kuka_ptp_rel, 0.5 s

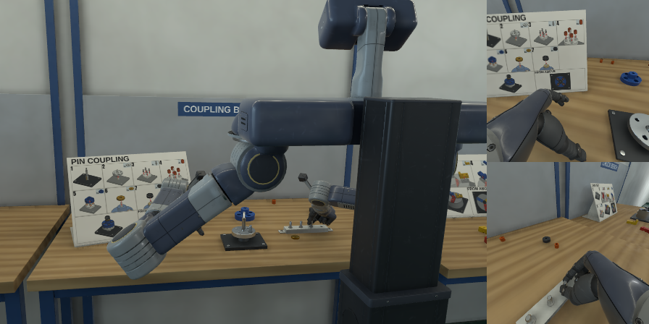R joints 33 48 -86 88 -2 -85 131, 598 -158 39, 54 21 -82, 41 -91 4, 0, tips 15 36 124, 16 56 126, 7 44 71, -10 40 63, -21 39 57. L joints 87 55 -93 104 49 -48 56, 515 298 77, 24 -49 -84, -90 -44 0, 96, tips 15 9 124, 24 -103 125, 7 -103 126, -10 -40 66, -21 -39 59. Torso joints 603. Base. Camera -728 451 548, 95 -24 -20, -24 -97 3

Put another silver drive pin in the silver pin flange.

R: PTP_REL {A1 2.23, A2 2.83, A3 0.01, A4 4.29, A5 3.34, A6 0.43, A7 -4.16}
R: GRIP(0.1)
R: SET_thumb({thumb_x -0.6, thumb_y 1.0, thumb_z 0.3})
R: SET_index({index_x -0.1, index_y -1.0, index_z -0.2})
R: SET_middle({middle_x 0.0, middle_y 0.1, middle_z -4.8})
R: SET_ring({ring_x 0.1, ring_y -0.2, ring_z -3.3})
R: SET_little({little_x -0.1, little_y 0.5, little_z -2.8})
L: PTP_REL {A1 0.09, A2 -0.04, A3 -0.06, A4 0.09, A5 -0.06, A6 0.01, A7 0.01}
L: GRIP(95.9)
